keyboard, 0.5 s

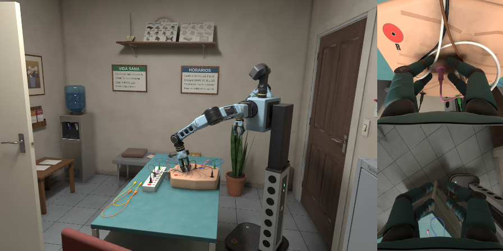R 482 502 2212, 8 99 7, 78 -2 -62, 24, tips 18 -20 131, 19 20 131, -19 20 131, -19 -20 131. L -2 598 1544, 29 96 -3, 7 1 100, 21, tips 18 19 130, 19 -19 131, -19 -24 131, -19 24 131. Base. Camera 693, 0 19 98, 100 -2 0

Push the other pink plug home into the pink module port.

R> x1 L> a12 r73 w3 k1 q12 l1 z3 thumb 0 1 0 middle 0 6 -1 ring 0 -6 -1
